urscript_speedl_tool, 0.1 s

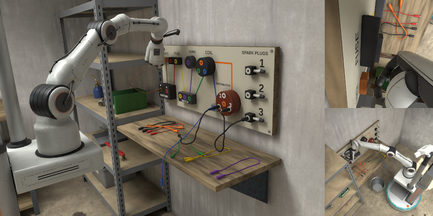R -39 177 1789, -10 25 96, -10 96 -26, 0, tips 25 51 156, 26 77 158, 9 64 89, -15 61 79, -32 60 72. Base. Camera 1315, -2 26 97, 100 7 0

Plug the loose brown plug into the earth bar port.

speedl(in_tool([0.019, -0.009, -0.005, -0.10, -0.24, 0.07]), a=5)
rq_move(255)
set_thumb([0.000, 0.000, 0.000])
set_index([0.000, 0.000, 0.000])
set_middle([0.000, 0.000, 0.000])
set_ring([0.000, 0.000, 0.000])
set_little([0.000, 0.000, 0.000])
set_base([0.000, 0.000, 0.00])
